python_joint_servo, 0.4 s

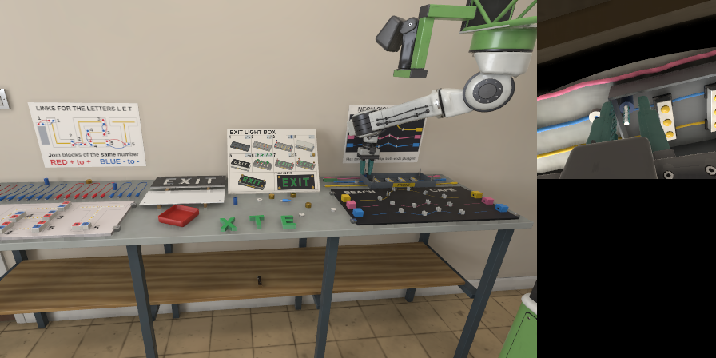R joints -46 68 93 69 -70 -80 -20, 873 61 50, 0 0 -100, -7 -100 0, 27. Torso joints 548. Base. Camera -457 715 537, 93 -11 -36, -11 -99 2
arm.servo_j([-0.809, 1.180, 1.619, 1.196, -1.223, -1.390, -0.357])
arm.gripper.move(0.027)
torso.move(0.548)
base.move(0.000, 0.000, 0.000)

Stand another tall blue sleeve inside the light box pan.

arm.servo_j([-0.816, 1.192, 1.612, 1.214, -1.228, -1.405, -0.364])
arm.gripper.move(0.028)
